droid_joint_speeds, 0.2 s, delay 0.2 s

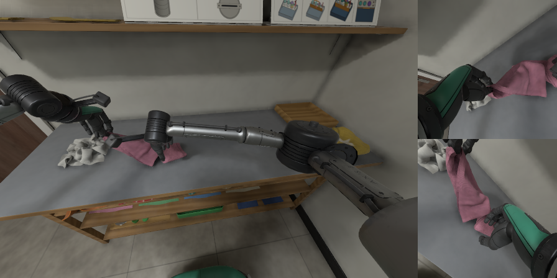R joints 83 13 -84 95 40 -79 70, 518 101 889, 1 1 -100, 97 23 2, 36, tips 15 21 125, 21 72 126, 4 72 125, -13 72 122, -28 75 109. L joints 78 66 -64 112 55 -74 51, 558 275 963, 3 1 -100, -99 -11 -3, 0, tips 16 -50 123, 25 -60 126, 3 -50 123, -12 -51 122, -28 -52 109. Torso joints 226. Base. Head -9 34. Camera 151 -13 1282, 72 -12 -68, -15 -99 2

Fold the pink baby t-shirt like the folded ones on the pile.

[-0.09, -0.30, -0.07, -0.36, -0.14, 0.11, 0.06, 0.63, 0.000, 0.000, 0.000, 0.000, 0.000, 0.000, 0.000, 0.000, 0.000, 0.000, 0.000, 0.000, 0.000, 0.000, 0.000, 0.00, -0.01, 0.00, 0.00, 0.00, 0.00, 0.00, 1.00, 0.000, 0.000, 0.000, 0.000, 0.000, 0.000, 0.000, 0.000, 0.000, 0.000, 0.000, 0.000, 0.000, 0.000, 0.000, 0.000, 0.000, 0.000, 0.00, 0.00, 0.00]
